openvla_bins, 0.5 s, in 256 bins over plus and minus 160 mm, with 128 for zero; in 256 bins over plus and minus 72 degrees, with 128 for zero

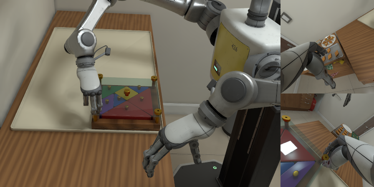R -161 49 1168, -5 82 58, 28 57 -78, 18, tips 16 32 134, 26 67 136, 7 67 135, -11 46 61. L 77 161 789, -6 82 57, 97 -9 23, 104, tips 9 10 133, 25 -112 135, 6 -113 135, -11 -113 131. Base. Camera 810, 6 -82 -57

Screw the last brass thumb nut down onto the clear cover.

128 128 127 125 158 149 46 128 119 131 130 134 130 128 130 129 128 128 128 128 128 128 128 128 128 255 128 128 128 128 128 128 128 128 128 128 128 128 128 128 128
